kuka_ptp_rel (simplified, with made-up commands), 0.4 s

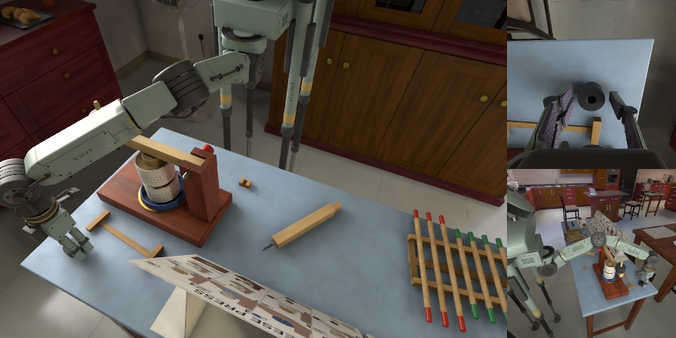R joints -7 112 130 55 48 74 147, 874 -165 826, 0 0 -100, -3 -100 0, 61. Torso joints 617. Base. Camera 1020 371 1518, -62 -25 -75, -41 91 3

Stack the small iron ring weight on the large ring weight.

GRIP(30.7)
